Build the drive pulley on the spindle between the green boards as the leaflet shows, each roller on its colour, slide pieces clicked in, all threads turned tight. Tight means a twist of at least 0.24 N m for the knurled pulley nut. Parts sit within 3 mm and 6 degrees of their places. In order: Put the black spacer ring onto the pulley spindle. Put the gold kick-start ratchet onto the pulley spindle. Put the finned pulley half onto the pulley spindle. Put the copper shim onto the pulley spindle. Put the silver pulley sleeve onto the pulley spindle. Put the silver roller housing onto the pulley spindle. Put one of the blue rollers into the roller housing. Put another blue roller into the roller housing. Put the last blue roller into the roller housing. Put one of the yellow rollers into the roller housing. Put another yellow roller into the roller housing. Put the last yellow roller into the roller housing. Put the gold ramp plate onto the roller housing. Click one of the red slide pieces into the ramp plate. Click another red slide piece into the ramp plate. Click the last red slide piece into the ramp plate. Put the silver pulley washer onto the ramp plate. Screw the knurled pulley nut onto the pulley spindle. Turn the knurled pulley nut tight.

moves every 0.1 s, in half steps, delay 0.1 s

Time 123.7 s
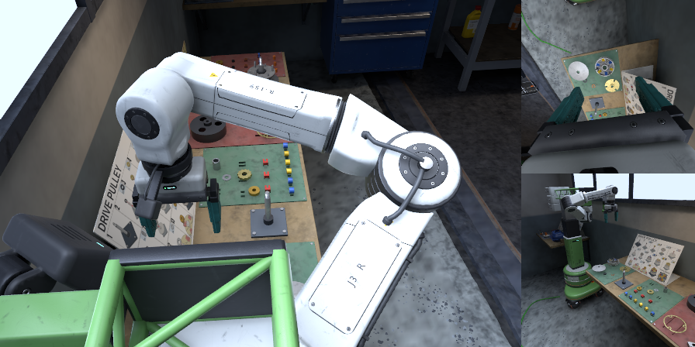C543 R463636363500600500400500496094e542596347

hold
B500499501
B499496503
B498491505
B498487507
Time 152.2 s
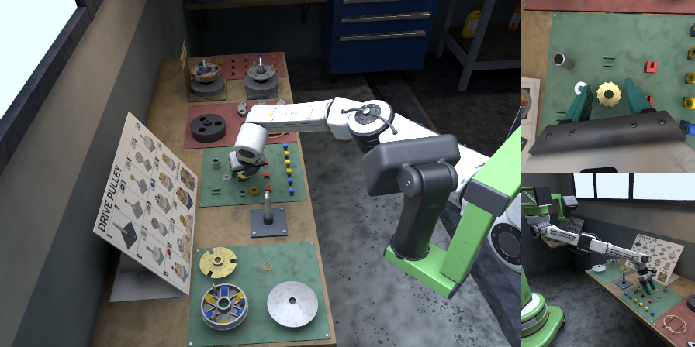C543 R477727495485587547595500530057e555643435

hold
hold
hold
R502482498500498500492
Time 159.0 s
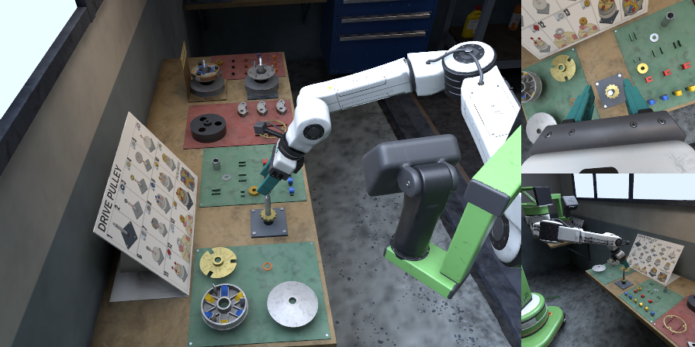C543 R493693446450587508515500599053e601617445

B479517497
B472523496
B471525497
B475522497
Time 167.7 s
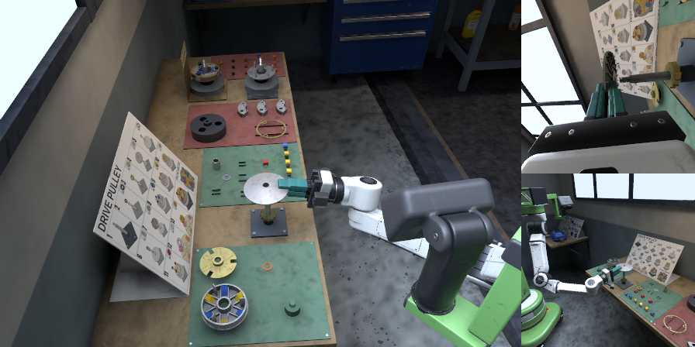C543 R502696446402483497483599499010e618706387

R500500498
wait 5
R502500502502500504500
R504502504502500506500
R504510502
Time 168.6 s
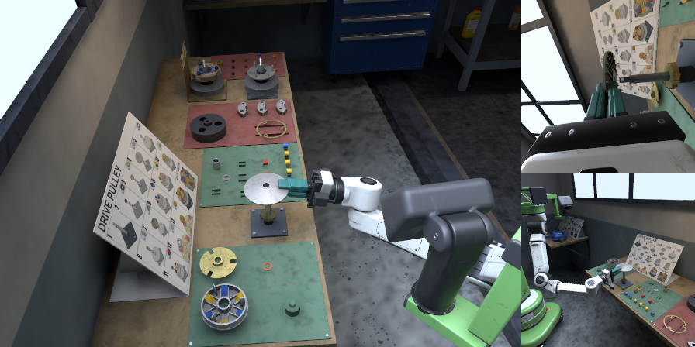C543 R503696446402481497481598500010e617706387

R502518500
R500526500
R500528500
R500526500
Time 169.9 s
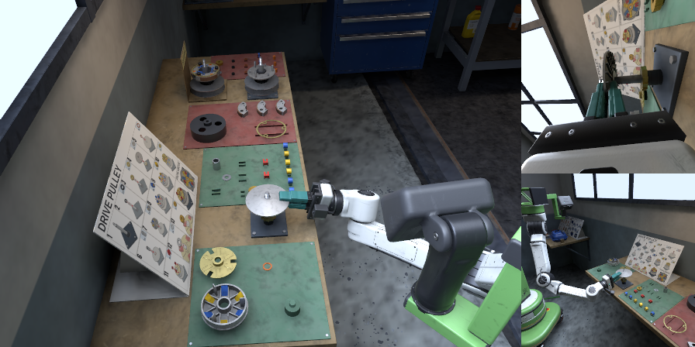C543 R503708446402482497482598500010e613708384

R498522500500500494500
R498522500500500494511
R500520500502500494500
R498518500502500494511
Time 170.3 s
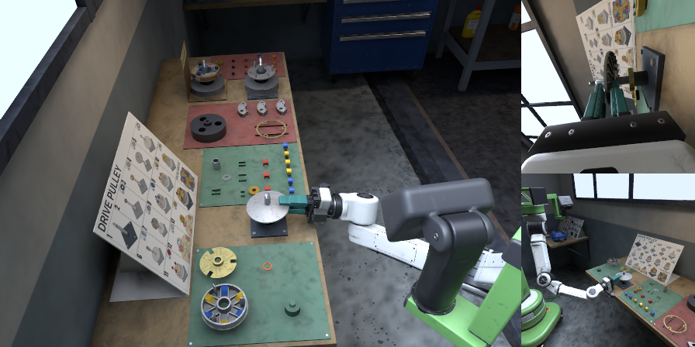C543 R503713446401486496486599500021e613708385

R498518500500502494500
R498518498500500494500
R500512498
hold
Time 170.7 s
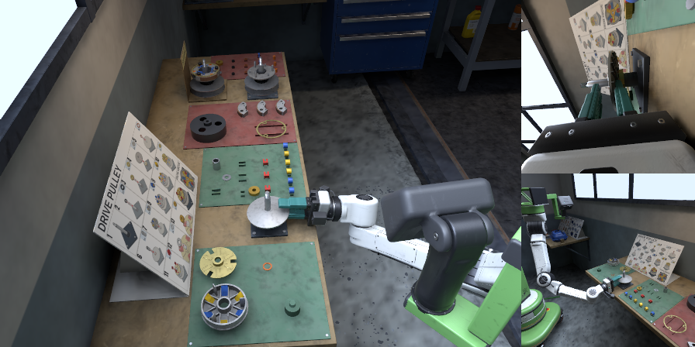C543 R502717446401490497490599500026e613708385

hold
R500498500500500500508
hold
hold
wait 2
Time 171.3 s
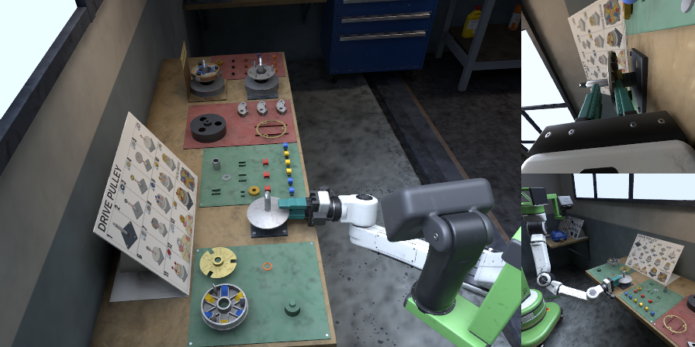C543 R502717446401490497490599500034e613708385

hold
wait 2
R514502499500500496500
R532502500499500492500
R548500502501502488500
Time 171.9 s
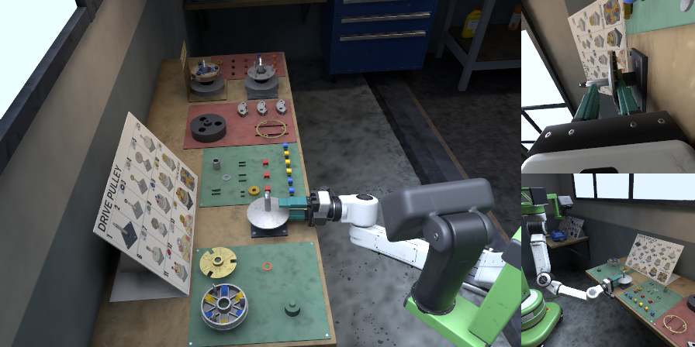C543 R503717446400491496491600500034e614708385

R552496500501500488500
R542474501501500490500
R526452500499496492500e548470518
R509444491501488484500
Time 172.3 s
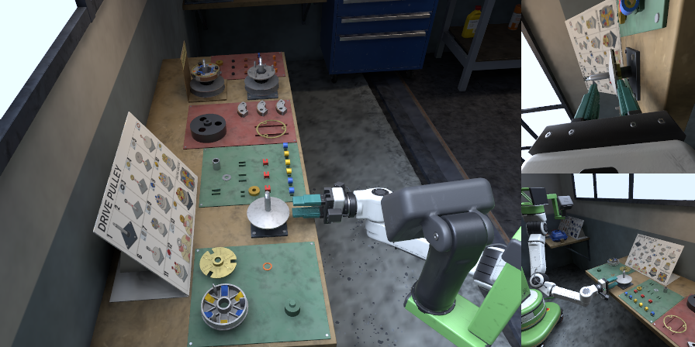C543 R513715447400499497499600501034e624706384

R503452482504480472500
R496466476507472463500
R496476474507468459500
R496482472511468459500
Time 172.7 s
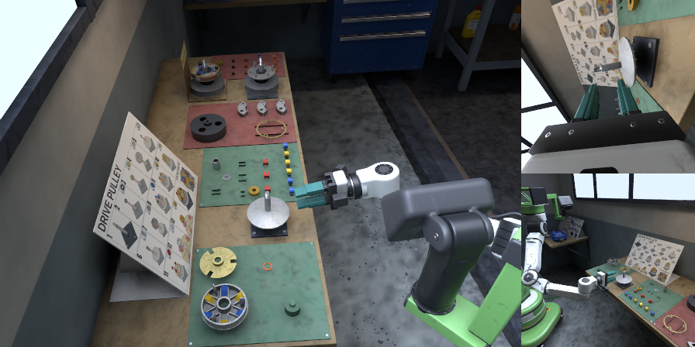C543 R514705443404521482520598506034e634685402

R496484474513468459500
R496486474515468459500
R498484476519470460500
R500484476521470462500
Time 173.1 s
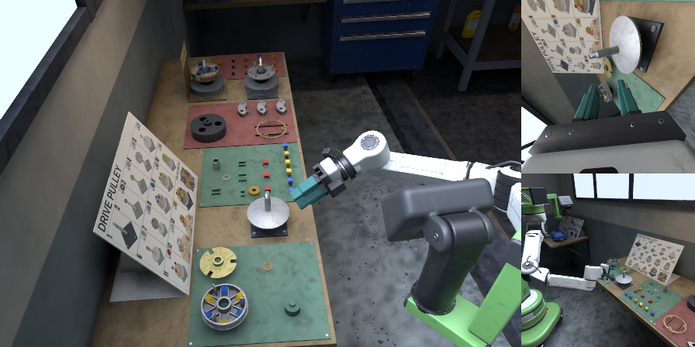C543 R513702437421551465545586523034e630662416

R498486480523470462500
R498486480525470462500
R499484482525472462500
R499486482527474464500
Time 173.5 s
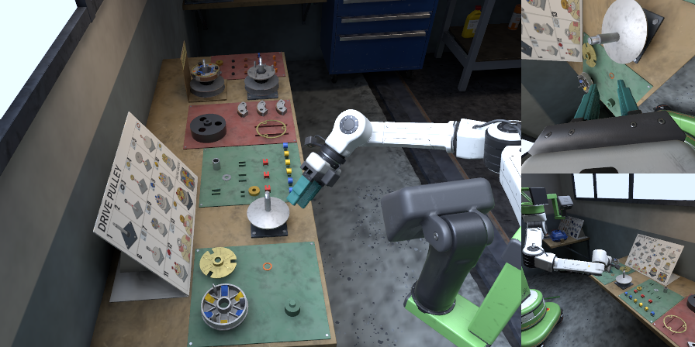C543 R513699433446575462558565548034e619641424

R497486482530474466500
R499488482532474466500
R497488484534474467500
R495490484536476467500
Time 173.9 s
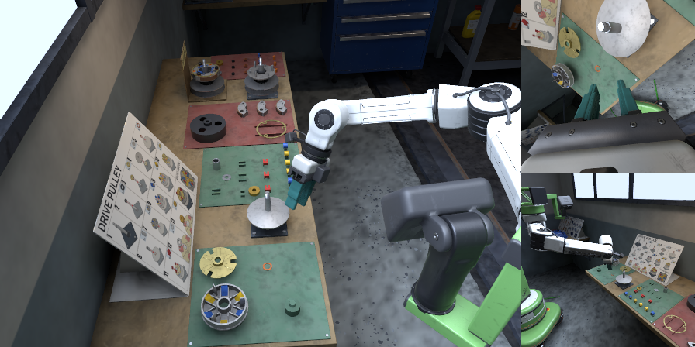C543 R512696429474593474560537571034e605622426

R491494483536476469500
R480508475534470473500
R470528468529462480500
R454556453517452489500
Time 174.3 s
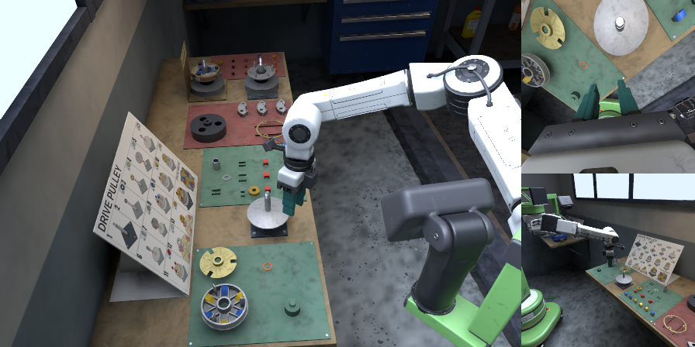C543 R509697425497600496548505588034e587612423

R444576444506444498504
R443586442500446500500
R450584450500452500500
R463578463500464500500
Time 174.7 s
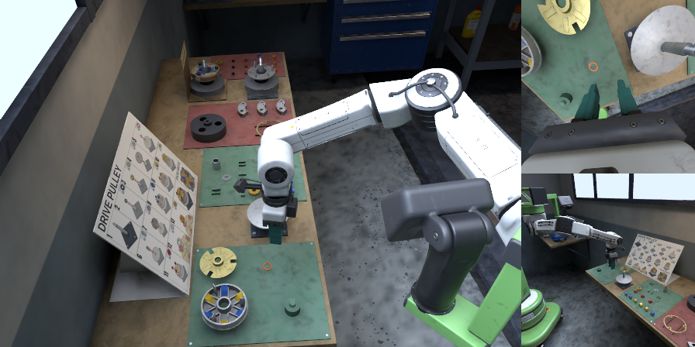C543 R498713414500600500512500599034e572623422

R476566478500478500500
R489548489500488500500
R496530494
R500512500
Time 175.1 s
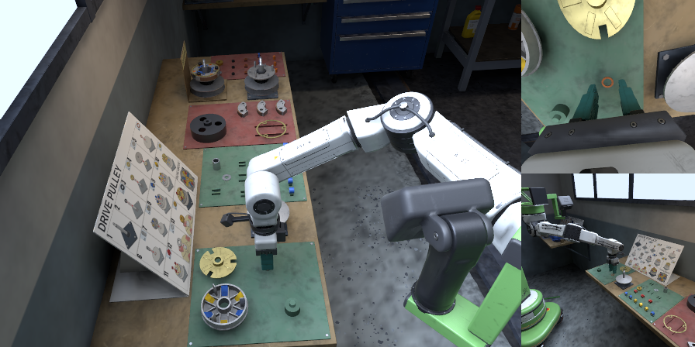C543 R494726409501600500496500600038e567631420

hold
hold
hold
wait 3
R500510500500500502500
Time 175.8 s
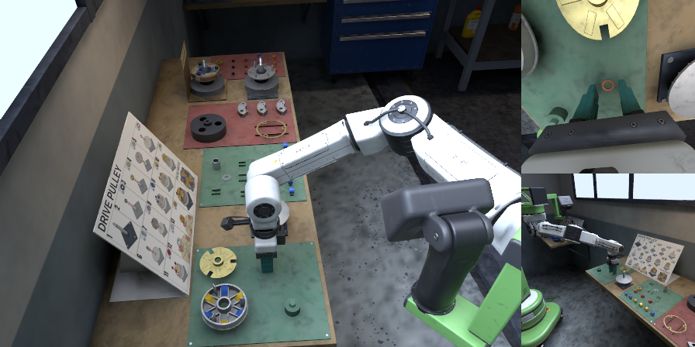C543 R494727409500600500496500600038e567631420

R500518498
R500520500
R500514500
R502510500
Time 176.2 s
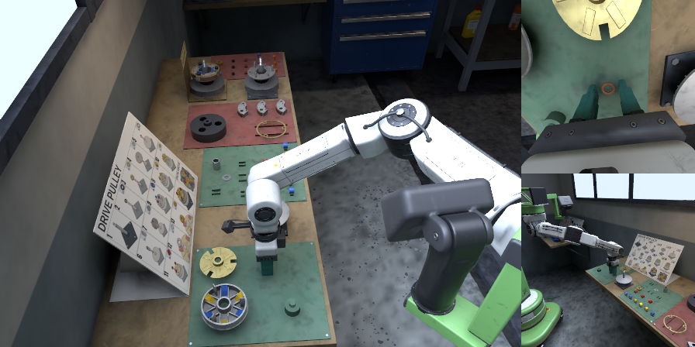C543 R494730409500600500496500600038e567633420

hold
R500502500500500500477
hold
hold
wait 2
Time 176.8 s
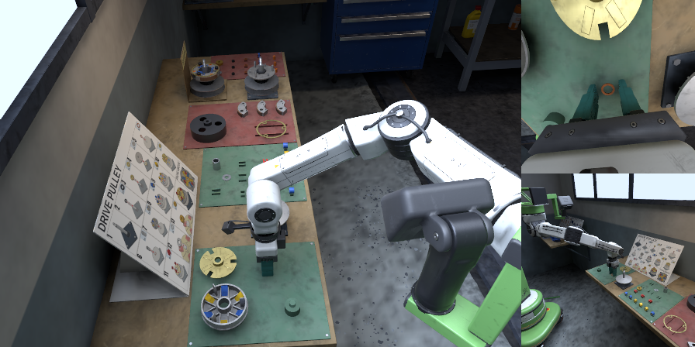C543 R494730409500600500496500600038e567634420

hold
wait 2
R502502500500500500492
hold
hold
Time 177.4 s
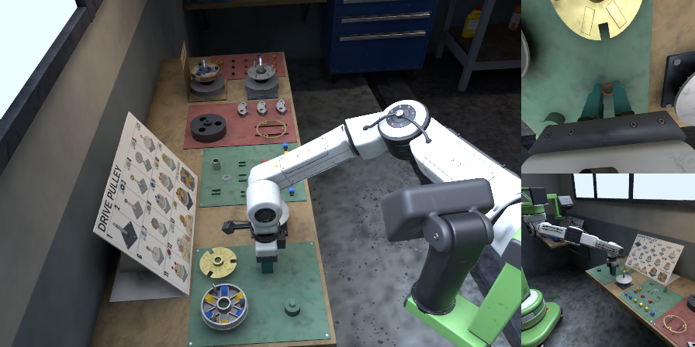C543 R494730409499600500496500600021e567634420

R500488500
R500468504
R502440520
R503420542
R503410562
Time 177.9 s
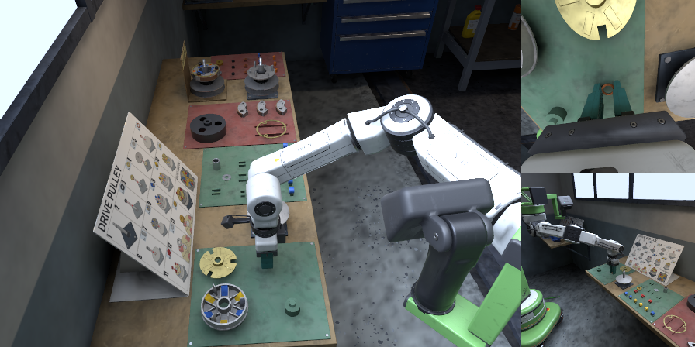C543 R494724411499600500496500600021e568630421

R504412574
R504414584
R504418586
R504426582
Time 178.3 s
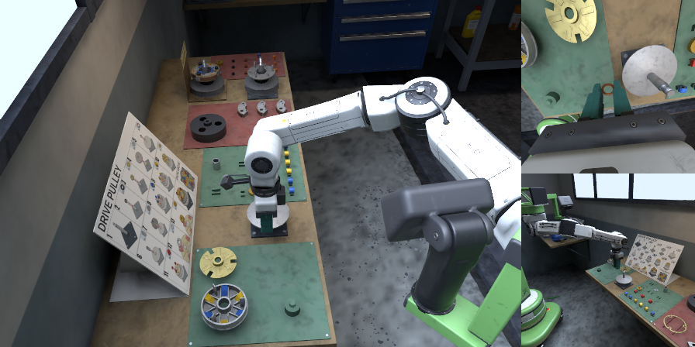C543 R495703429499600500496500600021e574620422

R503436572
R503452560
R501470546
R500492528
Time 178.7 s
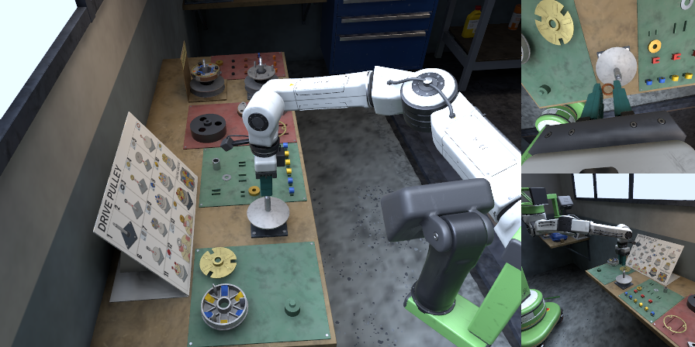C543 R495691443500600500496500600021e574617421

R501506514
hold
hold
R500500500
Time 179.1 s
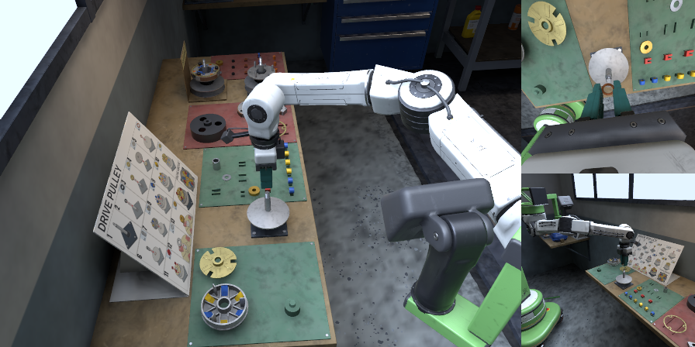C543 R495692446500600500496500600021e573618421

R500500500
hold
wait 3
R500512500
R500526500
